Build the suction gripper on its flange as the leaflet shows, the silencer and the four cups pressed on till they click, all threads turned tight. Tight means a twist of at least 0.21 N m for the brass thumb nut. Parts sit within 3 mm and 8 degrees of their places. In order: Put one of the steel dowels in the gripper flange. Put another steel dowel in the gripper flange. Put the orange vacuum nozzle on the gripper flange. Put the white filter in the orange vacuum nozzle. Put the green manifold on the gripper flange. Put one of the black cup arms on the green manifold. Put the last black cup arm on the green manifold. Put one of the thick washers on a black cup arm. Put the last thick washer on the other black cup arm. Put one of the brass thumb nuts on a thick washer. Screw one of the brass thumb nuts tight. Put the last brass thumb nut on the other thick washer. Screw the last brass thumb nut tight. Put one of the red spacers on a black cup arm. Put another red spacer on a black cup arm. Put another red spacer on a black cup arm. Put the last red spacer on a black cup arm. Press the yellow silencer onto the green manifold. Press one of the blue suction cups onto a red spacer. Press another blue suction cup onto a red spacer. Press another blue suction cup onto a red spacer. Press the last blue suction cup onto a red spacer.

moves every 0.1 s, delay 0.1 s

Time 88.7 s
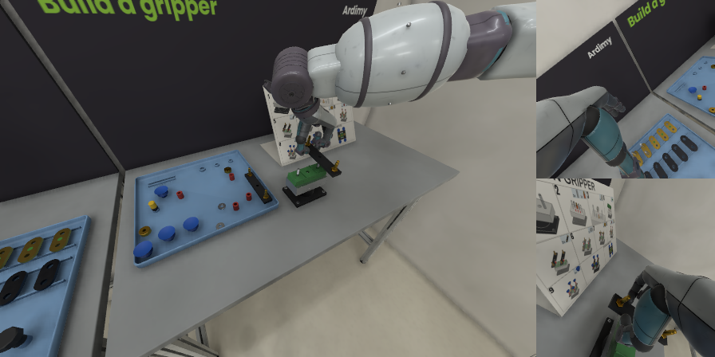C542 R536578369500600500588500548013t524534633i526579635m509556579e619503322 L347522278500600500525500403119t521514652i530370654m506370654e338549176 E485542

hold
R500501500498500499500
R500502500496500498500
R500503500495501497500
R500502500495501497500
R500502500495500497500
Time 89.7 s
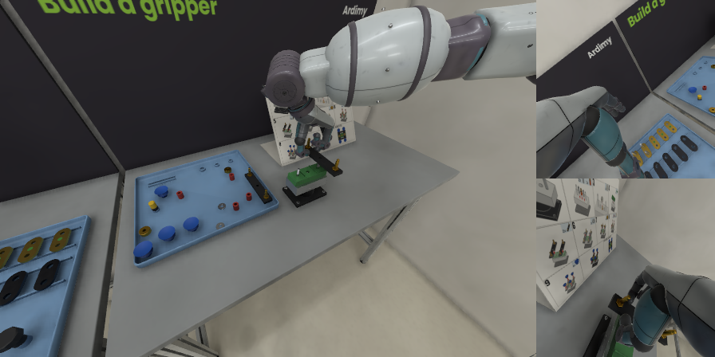C542 R537580368505599490588500547013t524534633i526579635m509556579e615504325 L347522278500600500525500403119t521514652i530370654m506370654e338549176 E485542

R500506500
hold
hold
hold
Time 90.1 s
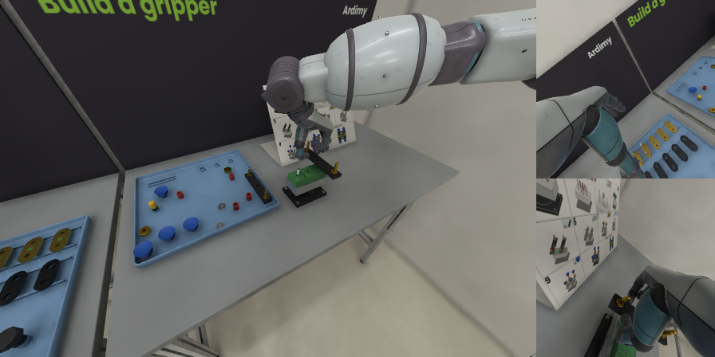C542 R537582368505599490588500547013t524534633i526579635m509556579e615504325 L347522278500600500525500403119t521514652i530370654m506370654e338549176 E485542

R500504500
R500508500
R500510500
R500508500e496501502
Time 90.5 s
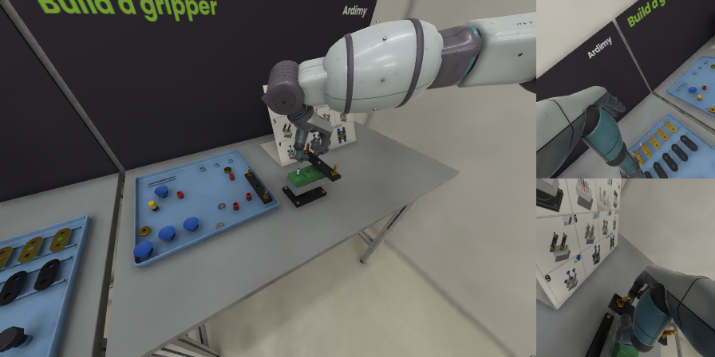C542 R537585368505599490588500547013t524534633i526579635m509556579e615506326 L347522278500600500525500403119t521514652i530370654m506370654e338549176 E485542

R500507500e497499501
R500505500
hold
hold
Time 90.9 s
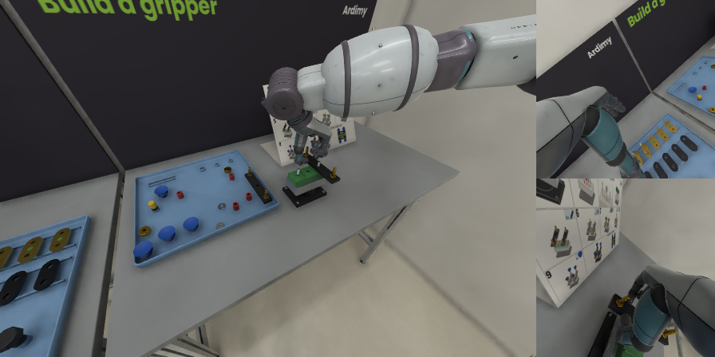C542 R537587368505599490588500547013t524534633i526579635m509556579e615506326 L347522278500600500525500403119t521514652i530370654m506370654e338549176 E485542

hold
Rt501508497i502491496
Rt500503499i500497499
Rt500499500i499500500
Ri500501500
R500501500t500499500i500501500
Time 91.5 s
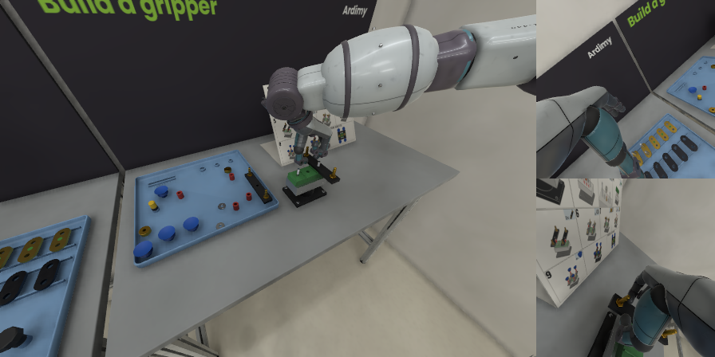C542 R537587368505599490588500547014t524534634i526580636m509556579e615506326 L347522278500600500525500403119t521514652i530370654m506370654e338549176 E485542

Rt500499500
Rt500496500i500503499
Rt500494501i499506499m500499504
Rt500496500i499506500m500500507
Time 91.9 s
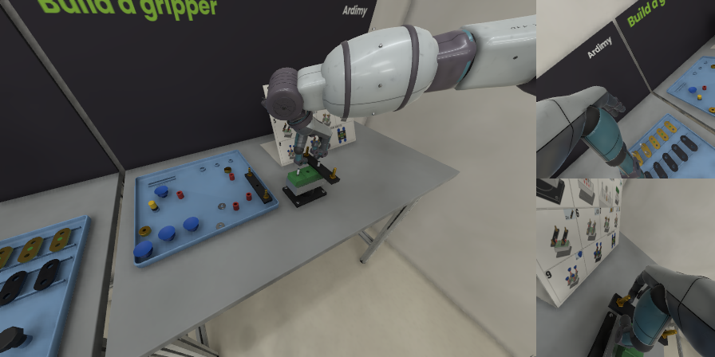C542 R537587368505599490588500547018t524531634i526582635m509556579e615506326 L347522278500600500525500403119t521514652i530370654m506370654e338549176 E485542

Rt500500499i499503500m500500507
Rt500502499m500500508
Rm500500507
Rm500499506
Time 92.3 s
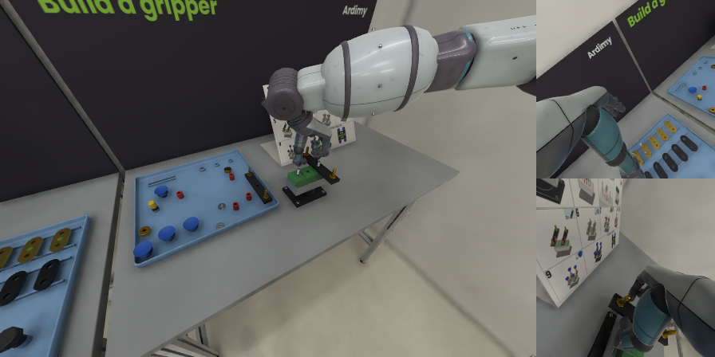C542 R537587368505599490588500547021t524529633i525587635m509555588e614506326 L347522278500600500525500403119t521514652i530370654m506370654e338549176 E485542

Rt500501500
hold
R500499500
R500495500
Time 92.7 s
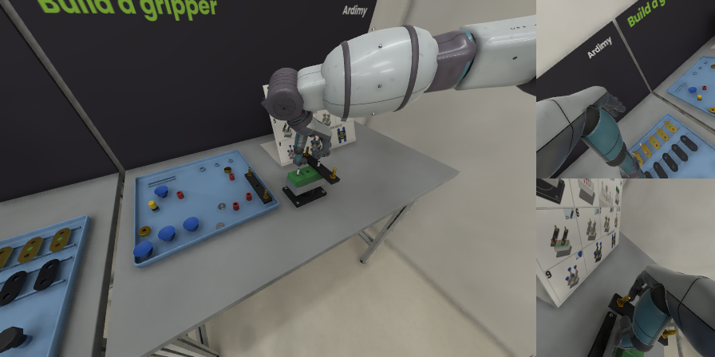C542 R537587368505599490588500547020t524530633i525587635m509554593e614506326 L347522278500600500525500403119t521514652i530370654m506370654e338549176 E485542

R500490500
R500486500
R500486500
R500488500
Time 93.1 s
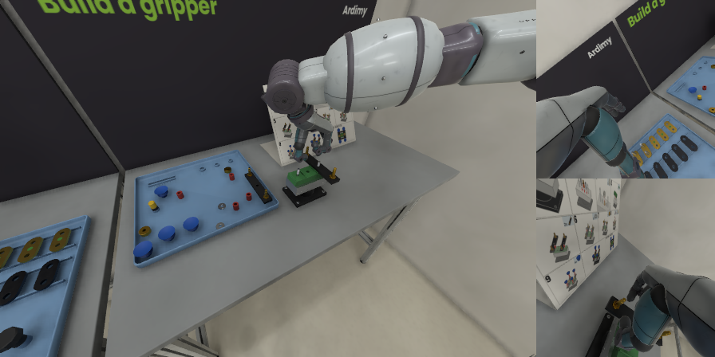C542 R537582368505599490588500547020t524530633i525587635m509554593e615504325 L347522278500600500525500403119t521514652i530370654m506370654e338549176 E485542

R500492500
R500496500
hold
hold
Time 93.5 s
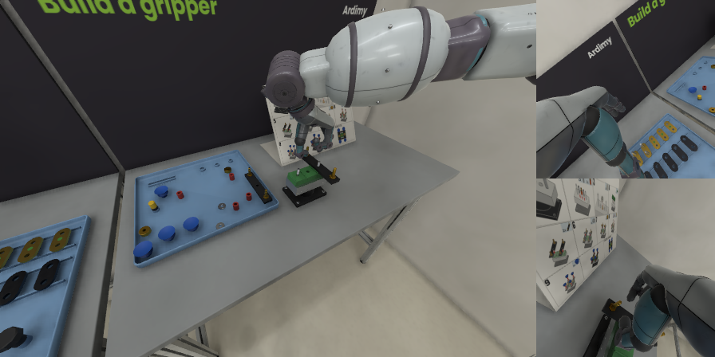C542 R537580368505599490588500547020t524530633i525587635m509554593e615503325 L347522278500600500525500403119t521514652i530370654m506370654e338549176 E485542

Ri500500501
Rt500497504i499504507
Rt500486515i497517516
Rt501472520i496533518
Rt498464514i498532510
Rt498470504i500524501
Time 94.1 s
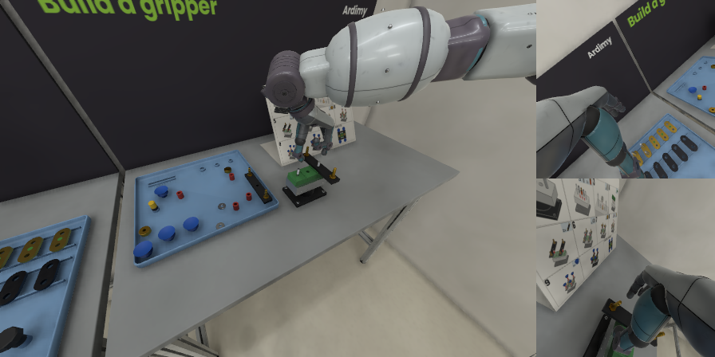C542 R537580368505599490588500547063t524504653i521619655m509554593e615503325 L347522278500600500525500403119t521514652i530370654m506370654e338549176 E485542

Rt497483499
hold
hold
R499492500t500506501i500498500
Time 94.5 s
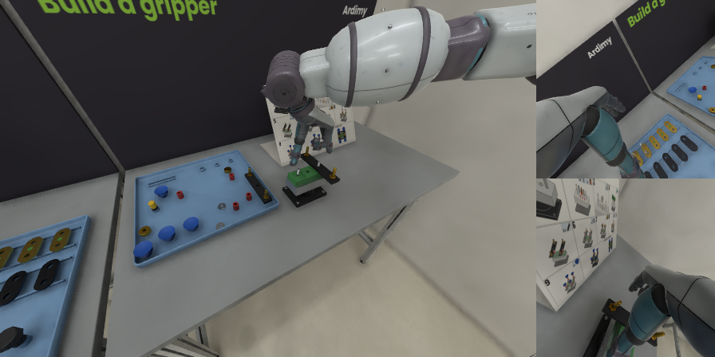C542 R537580368505599490588500547085t521487652i522630653m509554593e615503325 L347522278500600500525500403119t521514652i530370654m506370654e338549176 E485542

R498483500500499500500t500509501i500495501
R496477500500496500500t500511501i500493502e499487496
R493476500500493500500t500511500i500491501e498484495
R489479501501490500500t500511500i500489501e497489497
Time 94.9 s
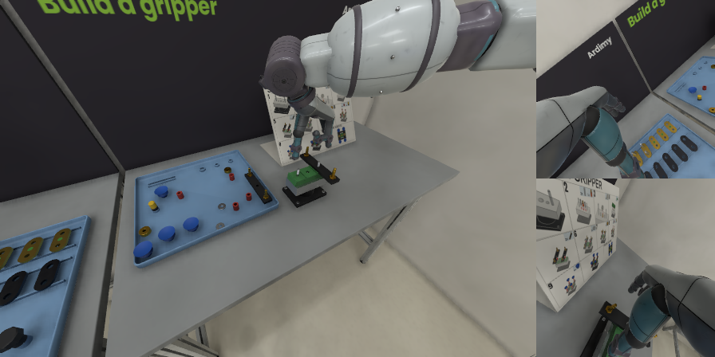C542 R535571368506599490586500552069t522499653i522622655m509554593e615499323 L347522278500600500525500403119t521514652i530370654m506370654e338549176 E485542

R486486502501488500500t500511500i500489500e497494499
R484493502501486501500t500511500i500490500e497496500
R483498502501484501500t500511500i500490500
R482501502501484501500t500511500i500489500
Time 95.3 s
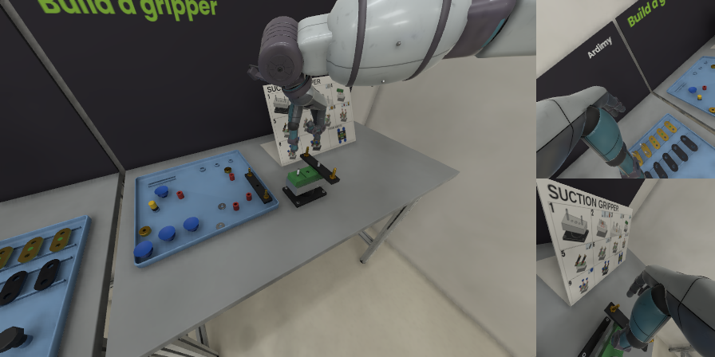C542 R528567369507600493573500568048t522512653i522608655m509554593e614497323 L347522278500600500525500403119t521514652i530370654m506370654e338549176 E485542

R482504502501484501500t500510500i500489500
R482506502501484501500t500509500i500489500
R483507501501484502500t500508500i500489500
R483506501501485502500t500508500i501489500e501501500
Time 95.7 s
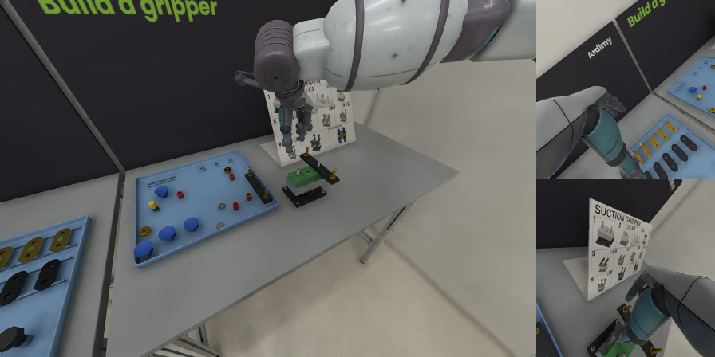C542 R521570370507600495555500584030t522524653i522594655m509554593e613498324 L347522278500600500525500403119t521514652i530370654m506370654e338549176 E485542

R483505502501485502500t500509500i501489500e500501500
R482505502501484502500t500509500i501490500e500504501
R483507502500484502500t500503500i500495500e501505501
R483506502501484502500t500503500i500496500
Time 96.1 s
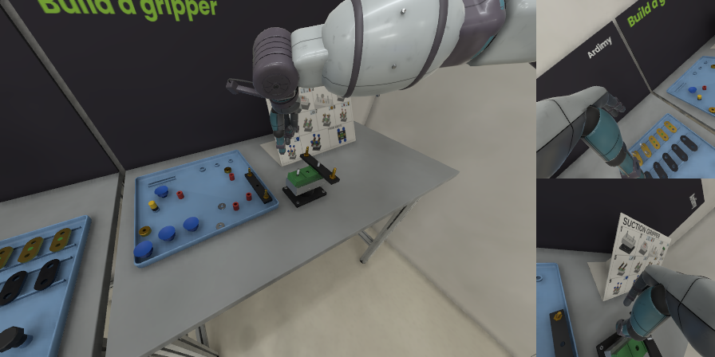C542 R513572371507600498534500594015t522533653i523582655m509554593e612499325 L347522278500600500525500403119t521514652i530370654m506370654e338549176 E485542

R483507502501484502500t500501499
R483506502500484502500t500507498i501492498m500500498
R483506502500484502500t500502500i500499500m499500500
R483506502501485502500t500503499i501496499
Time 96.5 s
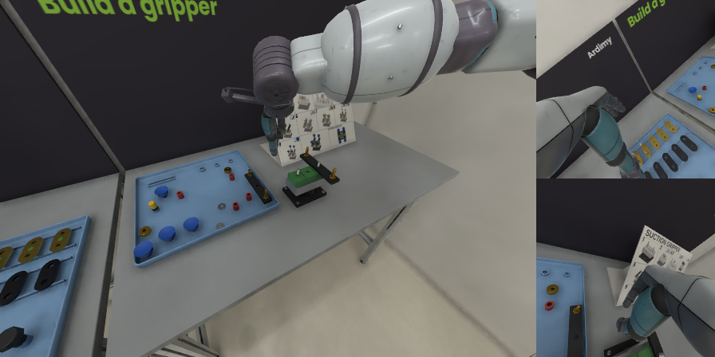C542 R504575372505600500508500600009t522537653i523578654m508554592e613502326 L347522278500600500525500403119t521514652i530370654m506370654e338549176 E485542

R483507502500485502500t499497501i499504501e502505501
R483507502500484502500t500499501m500500501e502506501
R483506502500484502500i499503501e502506501
R483507502500484502500e503506501
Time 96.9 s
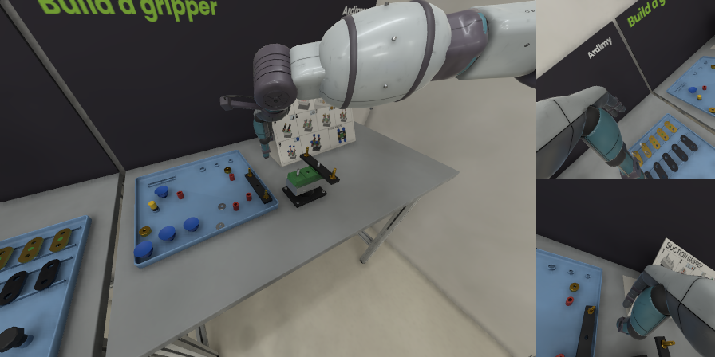C542 R498577373504600500487500599012t521535653i523580655m508554593e612504327 L347522278500600500525500403119t521514652i530370654m506370654e338549176 E485542

R483507503500484502500
R483509503500485502500
R484511502499485502500
R485513502499486502500
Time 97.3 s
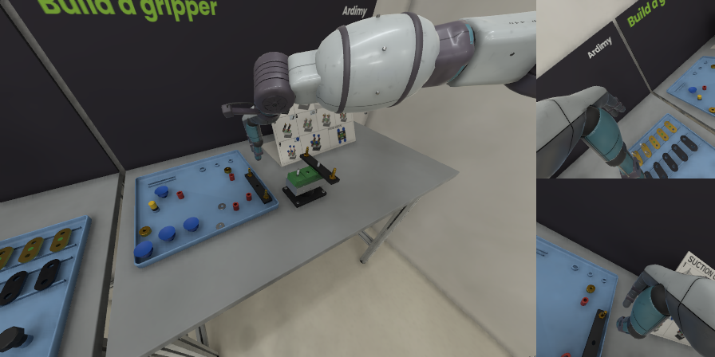C542 R490581373502600501464500593011t522536654i523580655m508554593e612507328 L347522278500600500525500403119t521514652i530370654m506370654e338549176 E485542

R487514502499488502500
R490517502500491502500
R493518501500494502500e499510503
R497515501500497501500e499506502
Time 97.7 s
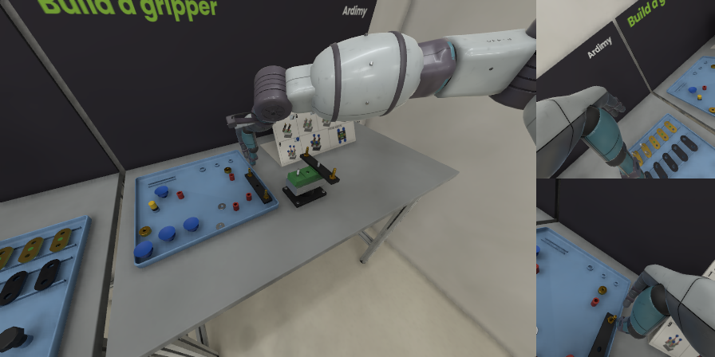C542 R485588374500600500452500587011t522536654i523580655m508554593e611512330 L347522278500600500525500403119t521514652i530370654m506370654e338549176 E485542

R499510501e501504501
R500506500e500504501
Re501501500
hold
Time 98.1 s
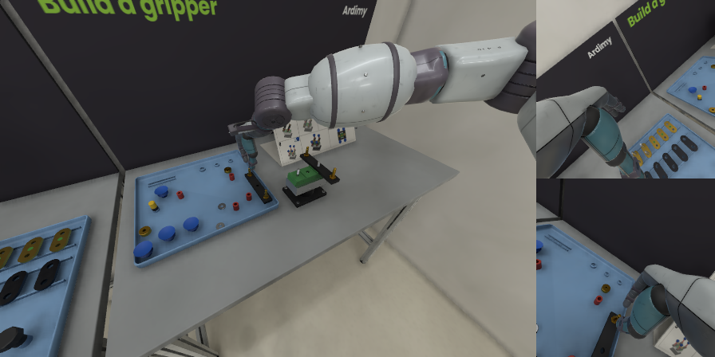C542 R485591374500600500451500587011t522536654i523580655m508554593e610513330 L347522278500600500525500403119t521514652i530370654m506370654e338549176 E485542

hold
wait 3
R500508500
R500516500
R500518500
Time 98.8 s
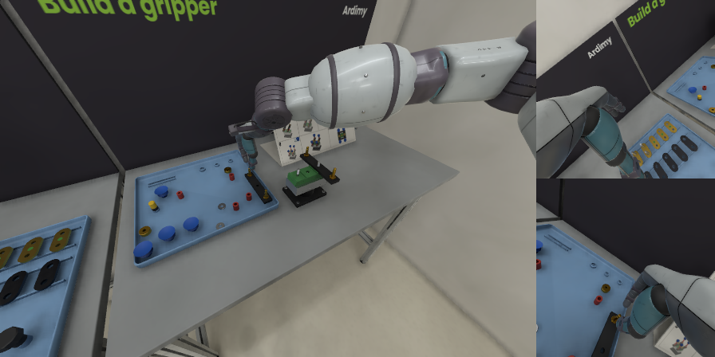C542 R485593374500600500451500587011t522536654i523580655m508554593e610515331 L347522278500600500525500403119t521514652i530370654m506370654e338549176 E485542

R500515501
R500512500e500503501
R500509500500499500500
hold
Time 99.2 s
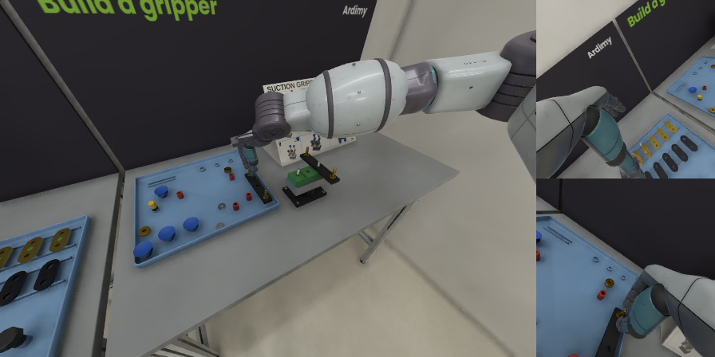C542 R485599374500600500451500587011t522536654i523580655m508554593e610517331 L347521278500600500525500403119t521514652i530370654m506370654e338548176 E485542

hold
R500500500
hold
Rt500503500i501497500
Rt500506500i501494500
Rt500506500i501494500
